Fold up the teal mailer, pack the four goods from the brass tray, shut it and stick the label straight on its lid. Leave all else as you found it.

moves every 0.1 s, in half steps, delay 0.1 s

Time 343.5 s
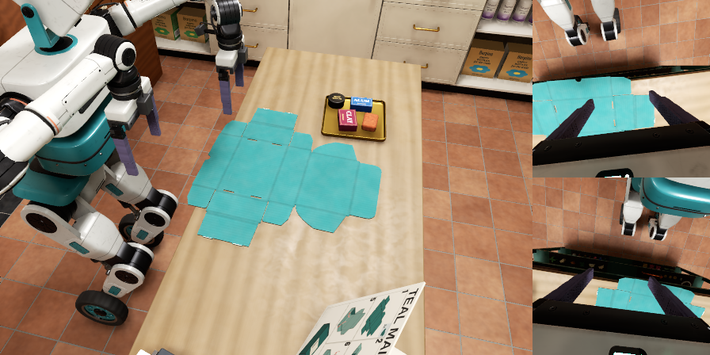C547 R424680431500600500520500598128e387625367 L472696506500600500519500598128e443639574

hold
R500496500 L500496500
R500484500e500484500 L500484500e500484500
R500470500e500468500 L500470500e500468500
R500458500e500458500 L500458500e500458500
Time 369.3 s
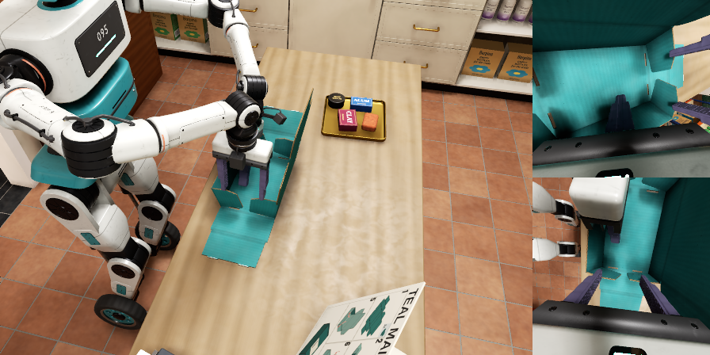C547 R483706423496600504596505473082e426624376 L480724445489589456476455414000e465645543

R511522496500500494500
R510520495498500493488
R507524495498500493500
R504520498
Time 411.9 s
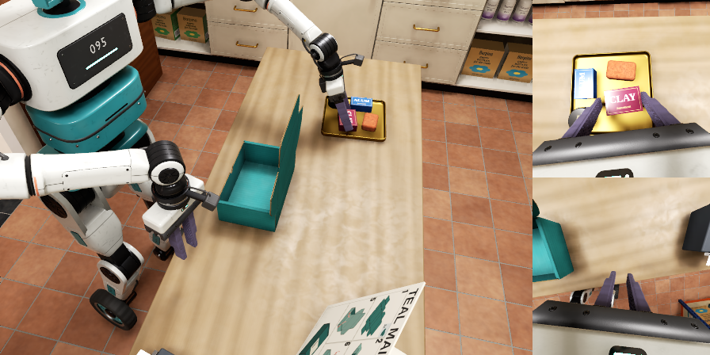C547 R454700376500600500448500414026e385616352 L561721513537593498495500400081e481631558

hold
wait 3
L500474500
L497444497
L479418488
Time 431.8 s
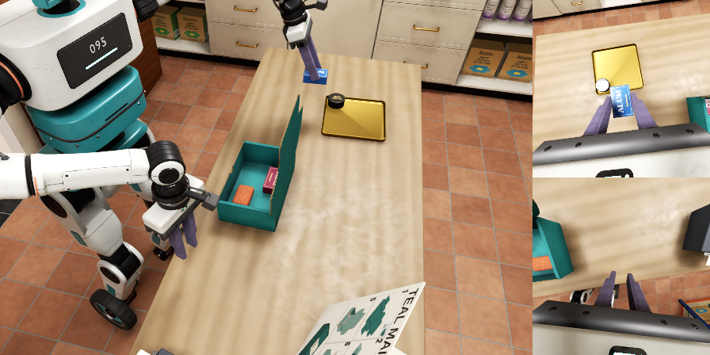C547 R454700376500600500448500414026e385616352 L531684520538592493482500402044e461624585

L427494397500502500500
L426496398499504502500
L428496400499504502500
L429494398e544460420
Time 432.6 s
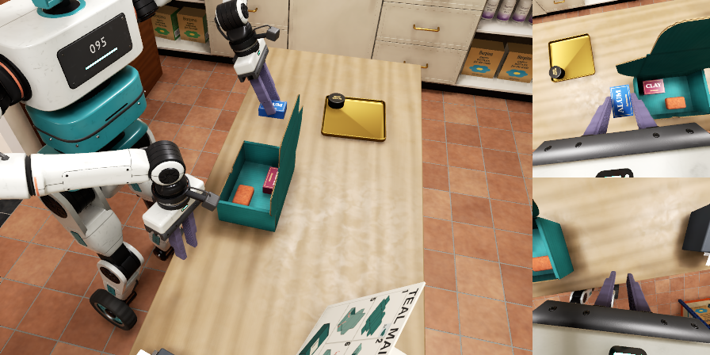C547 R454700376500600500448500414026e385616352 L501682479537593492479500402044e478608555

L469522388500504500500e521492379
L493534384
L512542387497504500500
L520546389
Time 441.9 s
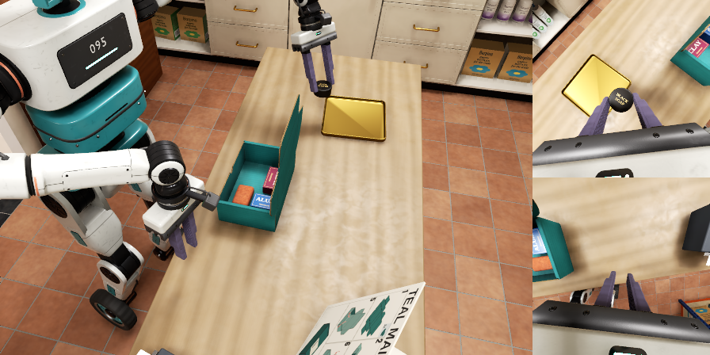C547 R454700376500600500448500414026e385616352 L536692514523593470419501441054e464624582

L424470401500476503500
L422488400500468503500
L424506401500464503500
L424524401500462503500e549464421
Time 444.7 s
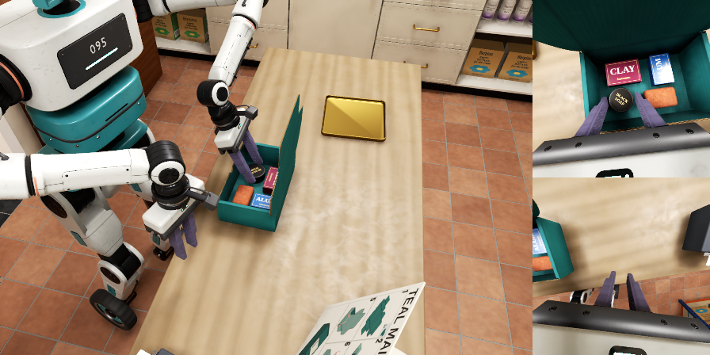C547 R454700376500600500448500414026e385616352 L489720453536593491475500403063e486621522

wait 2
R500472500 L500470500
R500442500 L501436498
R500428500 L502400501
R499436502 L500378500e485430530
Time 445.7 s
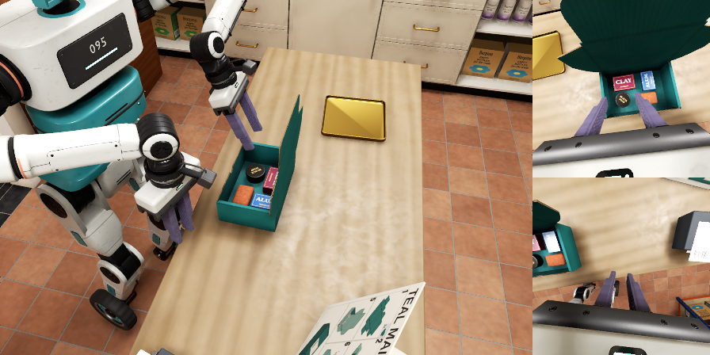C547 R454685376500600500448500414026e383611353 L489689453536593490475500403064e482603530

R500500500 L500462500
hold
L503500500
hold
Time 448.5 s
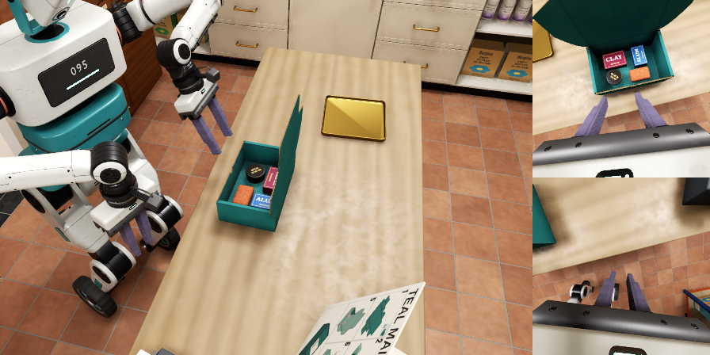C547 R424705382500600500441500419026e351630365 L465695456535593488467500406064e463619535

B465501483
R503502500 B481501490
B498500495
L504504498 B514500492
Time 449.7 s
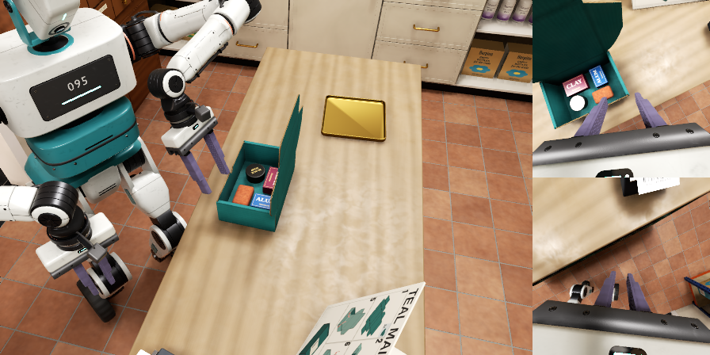C547 R412705357500600500426500432026e337630353 L467695421532593481449500414064e483619495

B530499480
B516500489
L499498504 B504500500
B498500513
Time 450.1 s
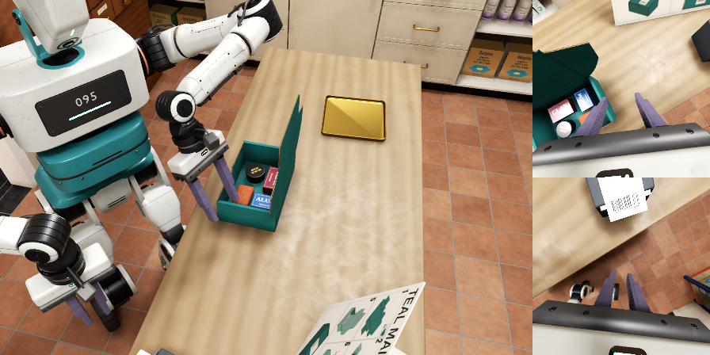C547 R413706340500600501421500438026e339630345 L473695400530593479442501418064e493619476

L500498503 B497500528
R503500500 L502500501 B497500542
R504500501 B497500554
R503500503 L502500501 B496500563
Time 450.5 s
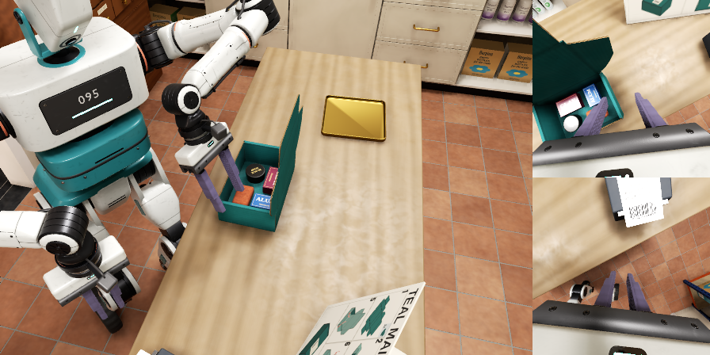C547 R422705345500600500426500433026e347630344 L477695409532593481449500414064e491619487

L502500501 B496500568
L502500501500498500500 B496499571
B496499572
R500500500 B495500569
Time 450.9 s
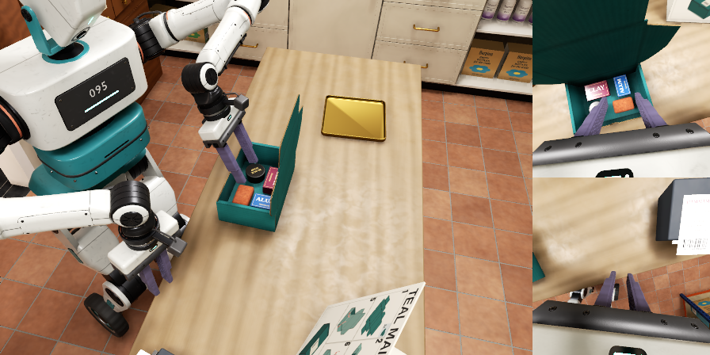C547 R445705359500600500441500419026e372630343 L486695434535593488467500405064e484619512

B495500563
B496500554
B498500543
R500500497 L500500497 B499500529
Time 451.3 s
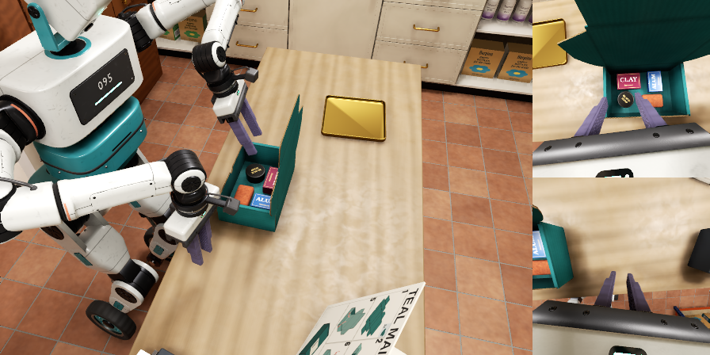C547 R464705377500600500458500409026e395630347 L489695458537593495487500401064e472619535

R500500497 L500500497 B499500515
R498500496
R497500497
hold
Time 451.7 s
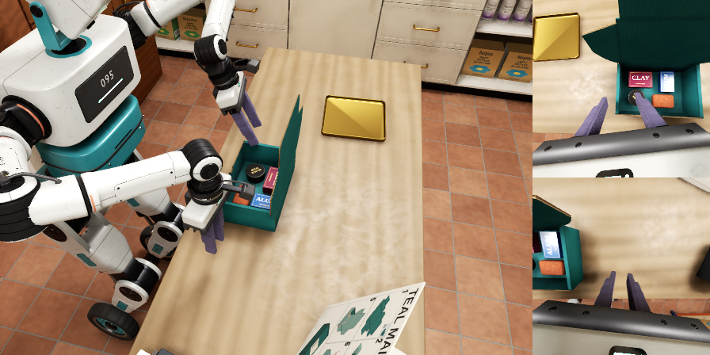C547 R468705383500600500464500407026e402630348 L490695465537593497492500400064e468619540

hold
L500500500
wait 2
R507480504513514498500 L504480501502516504491
R514458509528530492495 L507456504504534508473
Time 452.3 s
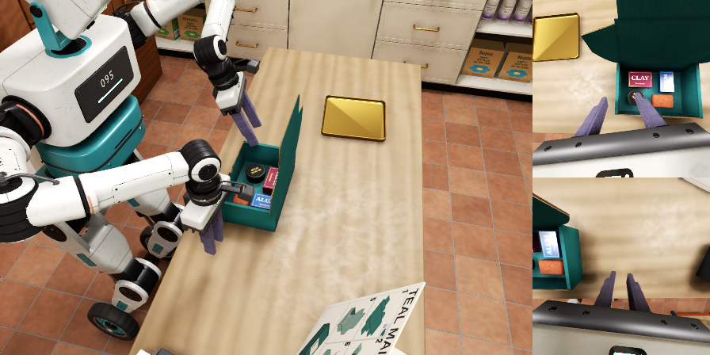C547 R468705382500600500463500407026e401630348 L490695464537593497492500400064e468619540

R521436512543548492500 L512430505505554510500
R525420516558560497491 L516412506507568511460
R531412519567562501500 L518404507504574511475
R533412520567560507496 L518412507502578510476
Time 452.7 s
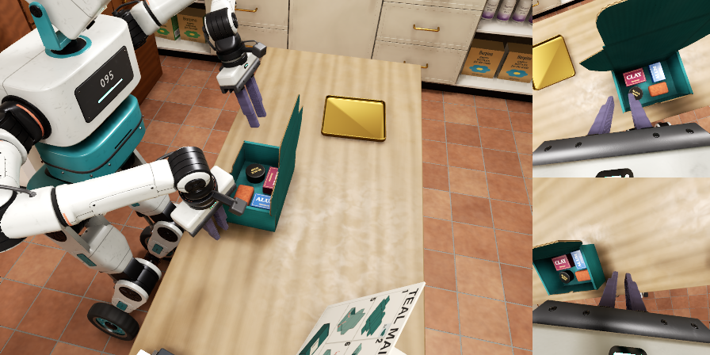C547 R472692385509595529436528429017e394632343 L492681465528595489456502410025e465618548

R539420525569556514500 L519456508499578507500
R551426530573552519500 L520508507496578505500
R563440537575546526500 L516558506492578501500e508554531
R570450544576540530500 L510588503488578498500e508562531
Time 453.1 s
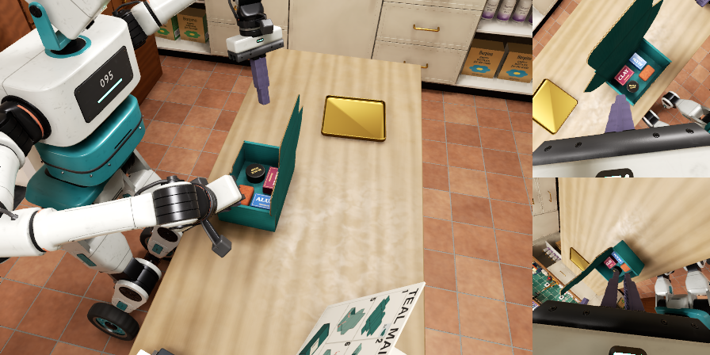C547 R481674390523571567412544483013e391637341 L496671467512596476414498449000e466623553

R573458546578532535500 L507598504487576497500e508570528
R573460544577526536500 L506596502485572496500e507566519
R560468535564518530500 L506578502485560496500
R542478525544510522500 L504554501488544495500
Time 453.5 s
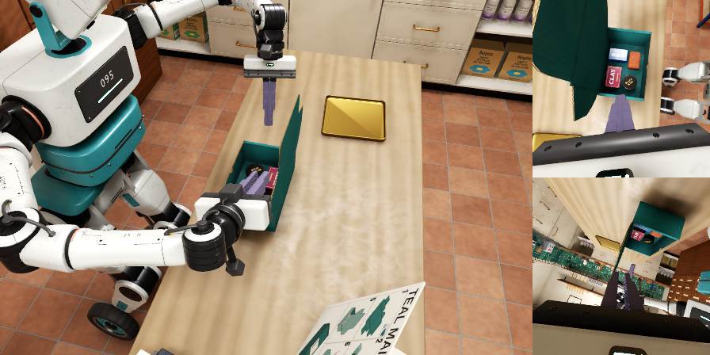C547 R497664399530531590405516526013e402647345 L498691468496593464400497504000e467637558

R521488515525504511500 L502528501493522496500
R506496505509502502500
R500500500
hold
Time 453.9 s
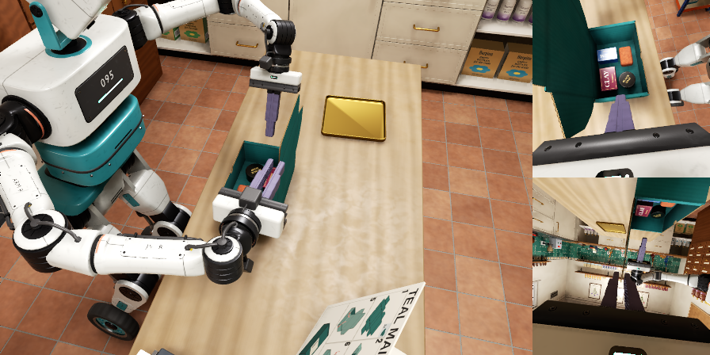C547 R503661403532514594405500533013e406652348 L498698468490591460403500524000e468643560

R500502503 L500502500
R502500513 L500512500
R505500522 L500522500
R510500537 L500532500
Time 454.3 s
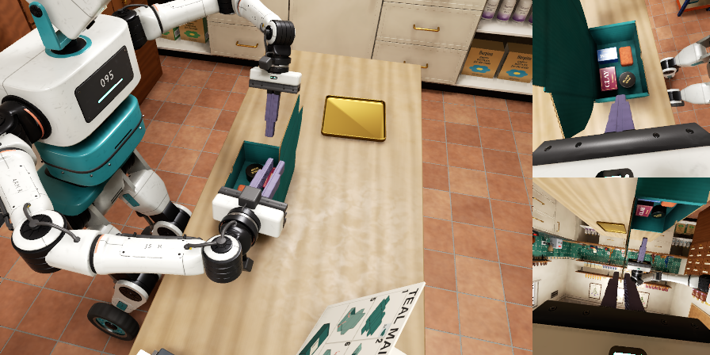C547 R503661404533514594406500533013e406652348 L498699468490591460403500524000e468643560

R512500547 L500536500
R511500546 L500532500
R509500536498498496500 L500524500
R504500519490486465500 L500514500
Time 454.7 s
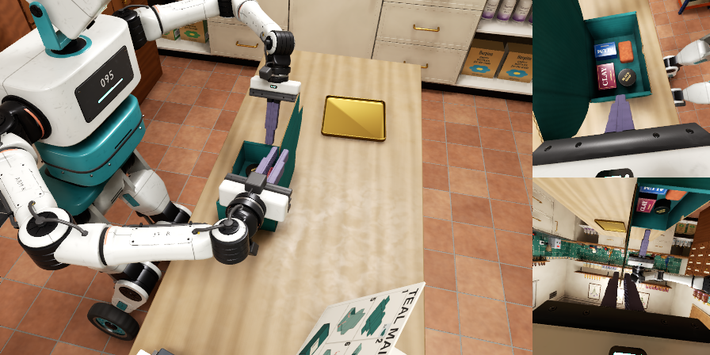C547 R505660413532514594405500533013e408652350 L498706468490591460403500524000e468646560

R501502508480474431500
R492506504474480413500e506508505
R481506504475492403500e466518472
R473510504474498397500
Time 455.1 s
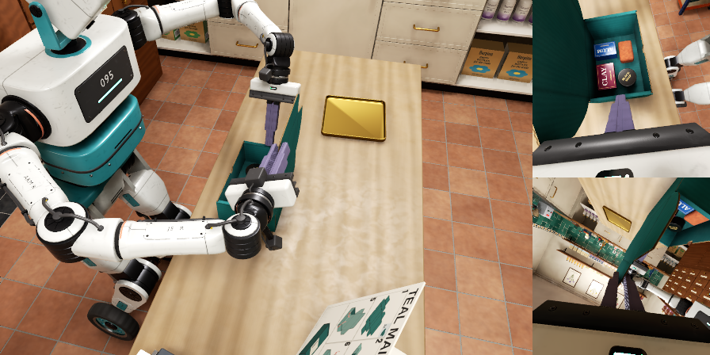C547 R505661416526514596412544517014e412653353 L498707468490591459403500524000e468647560

R473516504474500397500
R476524503474502397500
R480530502473500396497
R486536501474496394500
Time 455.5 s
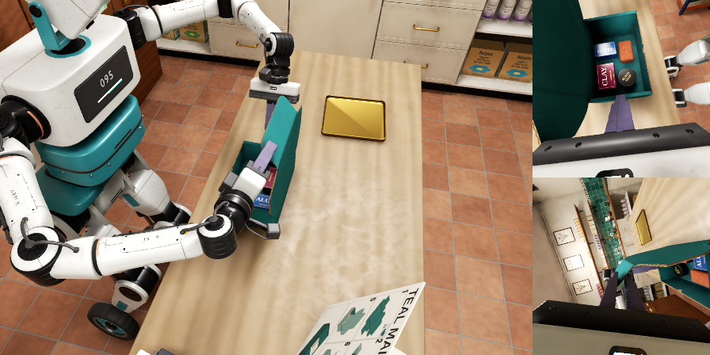C547 R499663418534509594468595503016e401662346 L498707468490591459403501524000e468647560

R493538499476494396500
R500540497476490396500
R505538497474488397500e527540533
R511534496473488404500
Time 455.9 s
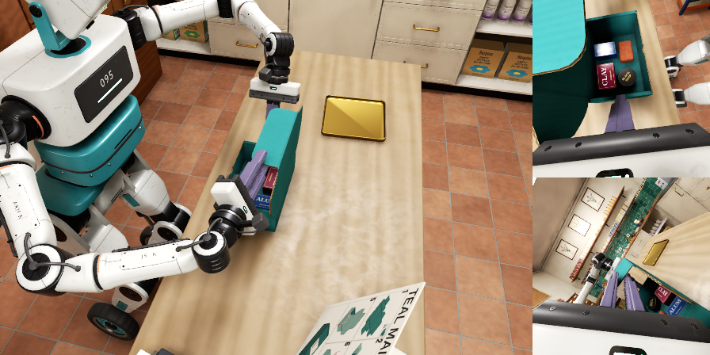C547 R496671418533500594545588485015e399676348 L498707468490591459403501524000e468647560

R515528494474490416500
R514520496480494436500
R508510496488498461500
R498498499501502508500
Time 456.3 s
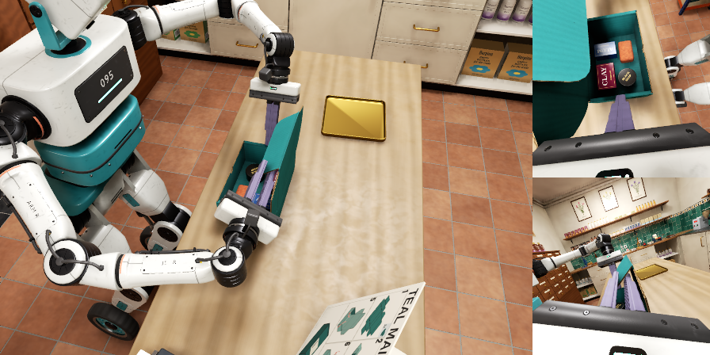C547 R499677417526498597588542477014e406680355 L498707468490591459403500524000e468647560

R492484501514504554500
R489474501524508583500
R490468502528512597500 L500506503502502501510
R494466500529512603500 L504486508500502500508
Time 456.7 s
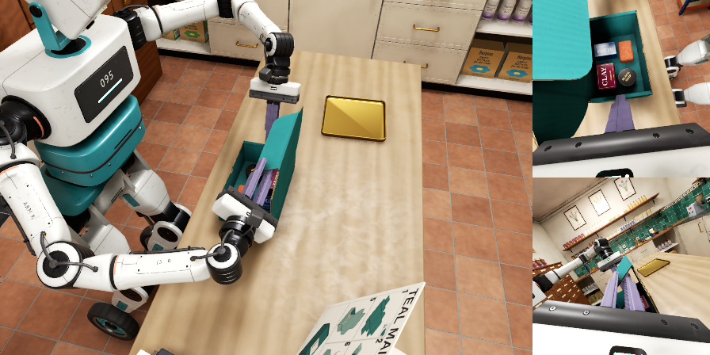C547 R497674418529499596570568480014e403679352 L498707468490591459403500524000e468647560

R498470499529512603500 L509460518496500502516
R500478494530508601500e485454477 L523430532490500502500
R498488487532506595500e491456482 L537416549489500504521
R491496461524504565500 L549416560487500502500
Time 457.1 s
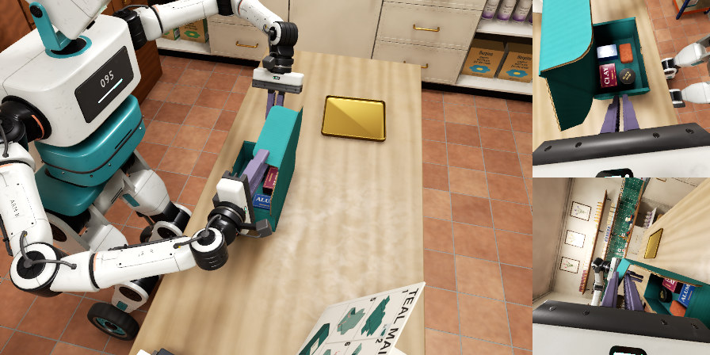C547 R496668417536503593500600496013e398670345 L501699472489589456403500525016e466645563

R485500437506502526507 L556420558487500502503
R488500443473494482500 L562422532487500502500e508474481
R495498459443486447513 L564426499489500504500
R500500469430478431500 L553444474490500502500
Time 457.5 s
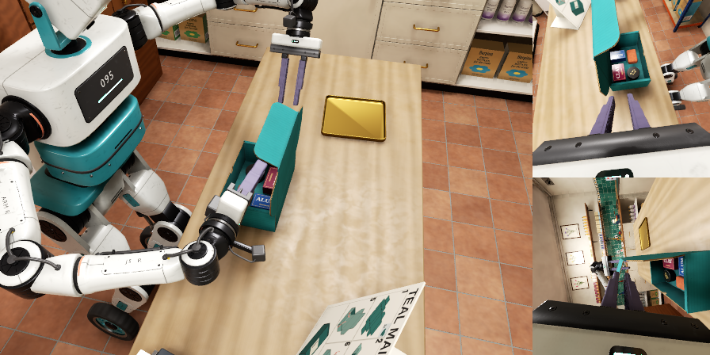C547 R494667407536509593478597499013e395664342 L513680482487584447403500524030e465641564

R503500469429472429518 L537464466493500502500
R505500470430464431500 L518484476
R506502471432456435500
R510506472434450439500
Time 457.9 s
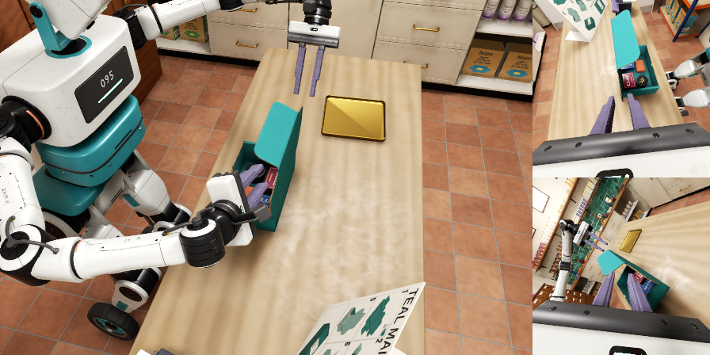C547 R494667400530540586533581451031e401655344 L521671477485581443403499525030e470638553

R513510475437444441500 L502500501
R517514477439436446500
R518516481442434451500
R516514490454444464500
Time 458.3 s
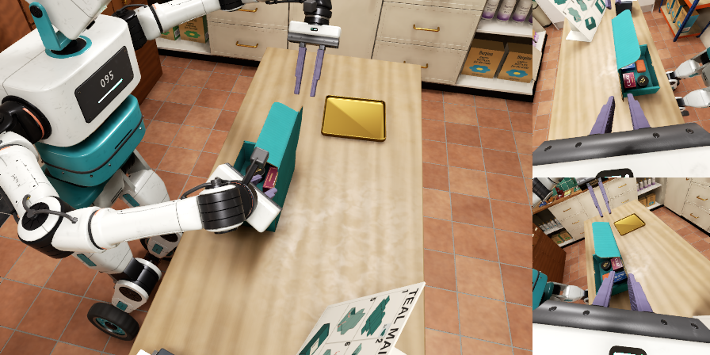C547 R497669394521568571582528449031e412645353 L521671477485581443403500525030e470638553

R512512495468458476500
R508506496482476487500
hold
R500500500
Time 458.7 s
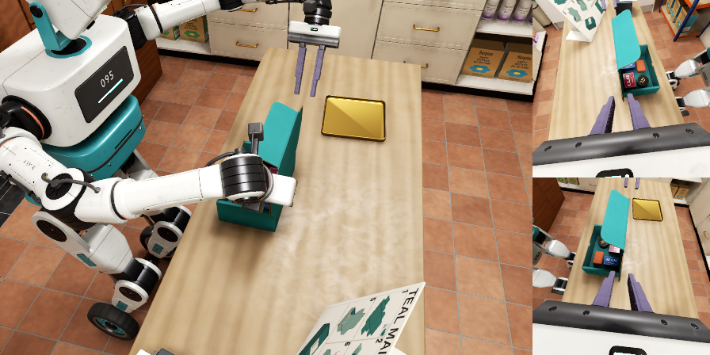C547 R500672392514581557597500475031e419639361 L521671477485581443403500525030e470638553

hold
hold
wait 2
L503500500
hold
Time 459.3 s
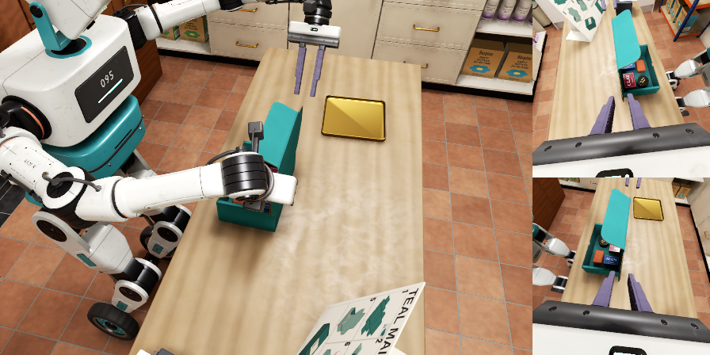C547 R500672392514581557597500476031e419639361 L521671477485581443403500525030e470638553

hold
hold
R502514510500500500497 L496516489
R504530519500500500496 L495530478500500500496
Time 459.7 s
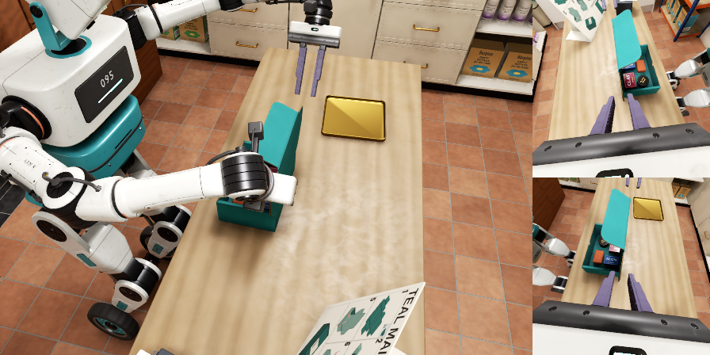C547 R500672392514581557597500475031e419639361 L522671477485581443403500524030e470638553

R506542526 L493540471
R507544529 L492544467
R508540528e497518497 L492542469
R506534521500500500474e498512499 L495534475498500499474
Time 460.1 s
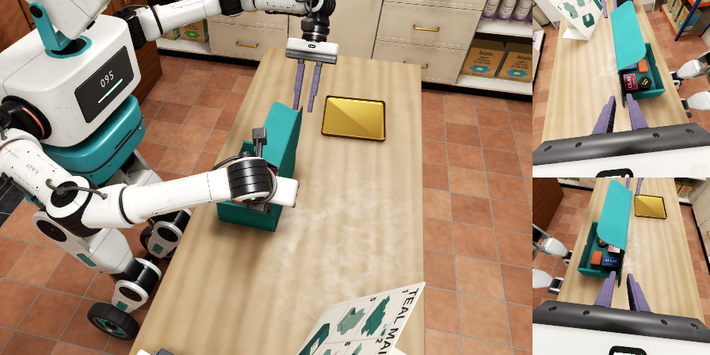C547 R501681398514581557597500476027e419644360 L520681470485581443403500525026e470641552

R502520513 L497518485
L498506496
hold
R502504504500502500500 L501506496500498500500
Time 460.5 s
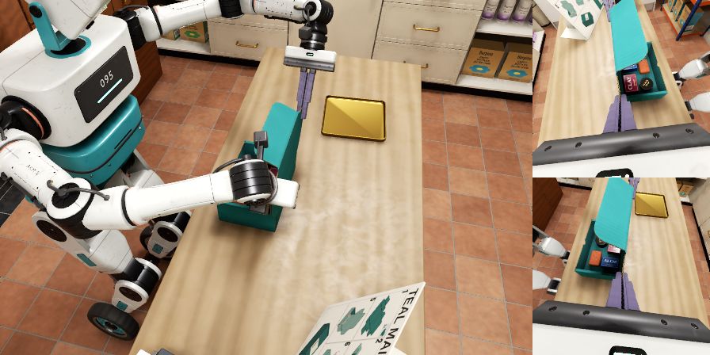C547 R502683400514581557597500475002e419645360 L519683468486581443403500524002e471643552

R498506506500516500500 L497506497500486500500
R494506508500532500500 L491506498500468500500
R489506509498550499500 L485506496500448500500
R486504514500564500500 L483506496500436500500
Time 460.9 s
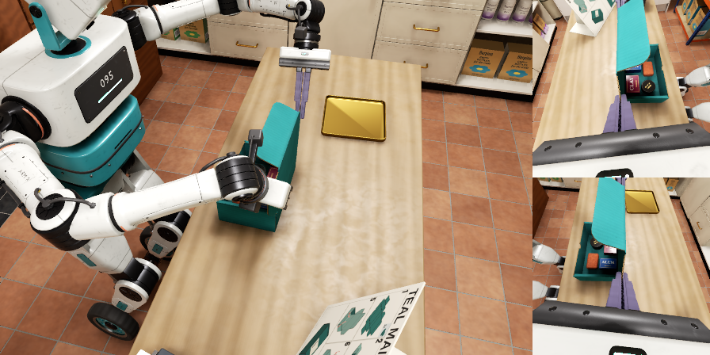C547 R501683400524581553591500459002e414646355 L518683468496581441400500508002e469643557

R485506518500570500500e437476454 L480506493502430501500
R486506520500572500500e457464474 L479506490502426501500
R489506522500572500500e477460491 L479506488502426501500
R492506525502572501500 L482506485500428503500
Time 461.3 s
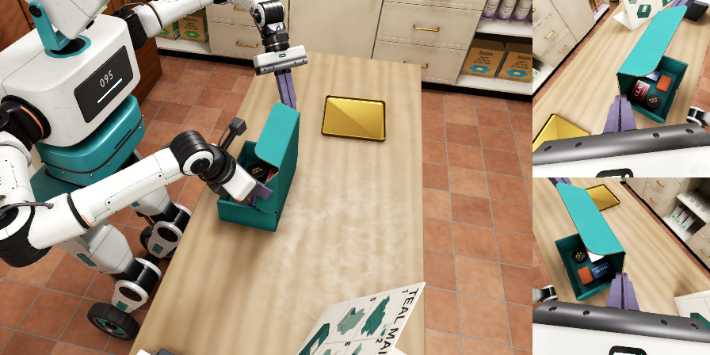C547 R497683403546581537563499422002e400642345 L514683468523581445408501462002e461640569

R494506526500570503510 L484506481500430503510
R497506529500562503508 L484506479502438504508
R500506531500552503516 L487506476500446503516e527462434
R503506534502538501500 L490506471500460503500
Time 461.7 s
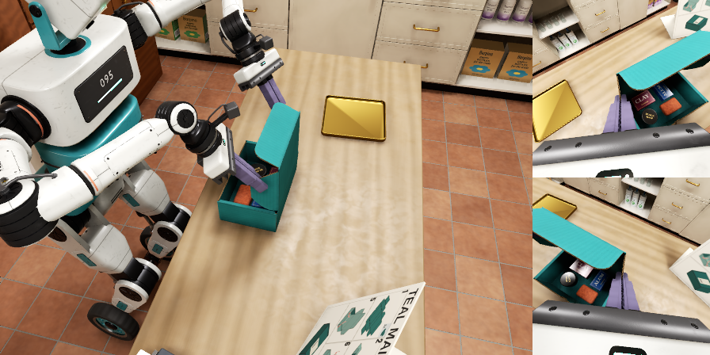C547 R496683408559580505509500400004e403633348 L510684464549580467444500417011e464633562

R508500528500526500512 L495502472500474503514
R512500526502512501500 L498502472499488502500
R515500523 L502502476
R510500516 L501502483
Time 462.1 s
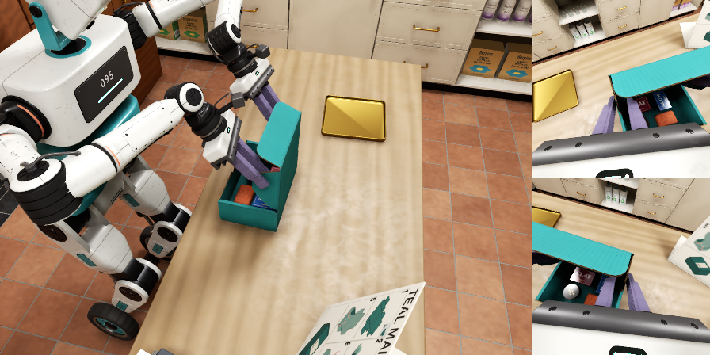C547 R497684413559581495492500400025e412630357 L509684458554580476459500409025e468628550

R502500507500496500505 L500500494502504501505
R486492488500480500500 L494492519502520501500
R470480467500460500504 L489478543499540502504
R459456455502444501500 L485454558499556502500
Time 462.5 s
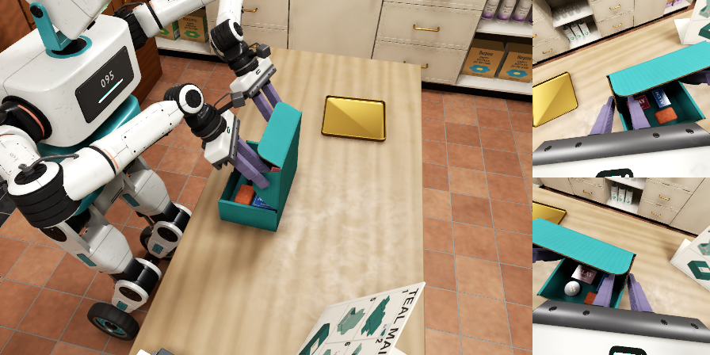C547 R497684413559581498498499400030e411630356 L509684459552581474454501411030e468628552

R456440450500434500512 L485442564500566500512
R477458449498430499500 L505458556500570497500
R501486449497428497500 L527486546501570496500
R520504449497428495512 L540506536502572494511
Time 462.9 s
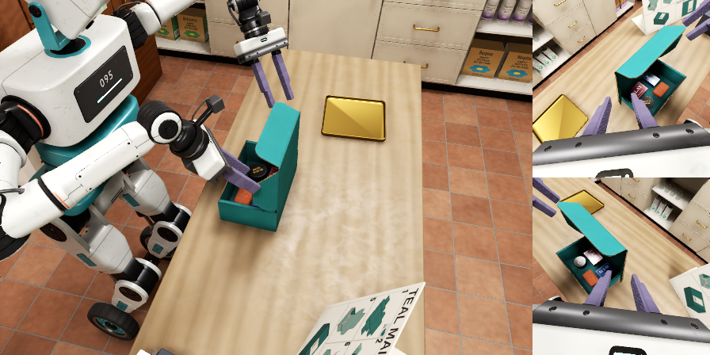C547 R489674402552581528549498413046e394635343 L507673473532580450415501447047e457635573

R524512453498426490500e526566504 L544512529498574490500e511542496
R525516458499424486500e553582518 L542516525493576486500e527556478
R532528477503428484500e566564537 L539528504490574487500e539554457
R540536502504434483500 L532536480488566487500
